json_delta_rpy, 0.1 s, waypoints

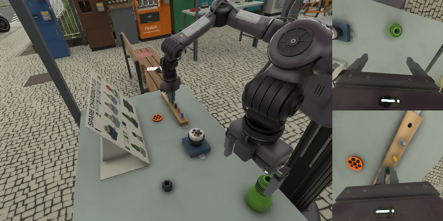R 551 -322 58, 0 0 -100, -74 -67 0, 10. L 444 220 204, 0 0 -100, -36 93 0, 110. Base. Camera 633 435 583, -5 -79 -62, -99 13 -9

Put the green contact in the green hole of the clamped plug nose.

{"right": {"position": {"x": -0.4, "y": 1.8, "z": 38.2}, "rotation": {"roll": -0.1, "pitch": 0.3, "yaw": -0.1}, "grip": 0.00}, "left": {"position": {"x": 0.0, "y": 0.3, "z": -0.1}, "rotation": {"roll": 0.0, "pitch": -0.1, "yaw": -0.5}}, "base": {"forward": 0.1, "left": -0.2, "turn_left": 0.0}}
